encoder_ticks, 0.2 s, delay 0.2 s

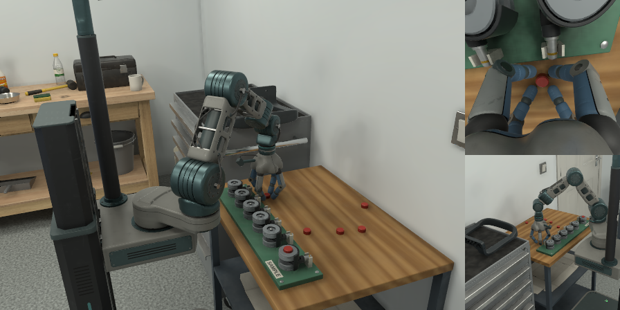R joints 50 -89 27 107 0 46 0, 465 112 18, 0 0 -100, 78 63 0, 35, tips 0 -27 157, 27 0 157, 0 27 157, -27 0 157. Torso joints 503. Base. Camera -38 -1086 714, 28 88 -39, 95 -31 -3
2620,1037,2358,3260,2047,2576,2047,35,0,-27,157,27,0,157,0,27,157,-27,0,157,503,0,0,2048

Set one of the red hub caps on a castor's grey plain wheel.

2620,1038,2360,3261,2046,2573,2046,27,0,-23,157,23,0,157,0,23,157,-23,0,157,503,0,0,2048
